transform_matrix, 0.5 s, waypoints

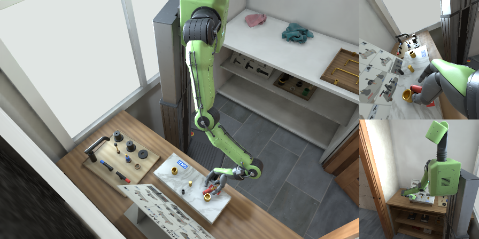R 250 -516 112, -32 -73 -61, -80 55 -24, 22, tips 15 21 124, 15 73 125, 6 43 74, -10 40 66. Camera 298 -944 1160, -24 57 -79, 94 35 -3
matrix: -0.510 -0.800 -0.317 0.250 -0.413 0.551 -0.725 -0.516 0.754 -0.239 -0.611 0.112; gripper: 0.022; thumb: 0.015 0.021 0.124; index: 0.015 0.073 0.125; middle: 0.006 0.043 0.074; ring: -0.010 0.040 0.066

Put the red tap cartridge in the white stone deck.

matrix: -0.530 -0.771 -0.353 0.250 -0.405 0.596 -0.693 -0.514 0.745 -0.224 -0.628 0.095; gripper: 0.013; thumb: 0.015 0.028 0.124; index: 0.015 0.066 0.125; ring: -0.010 0.041 0.065
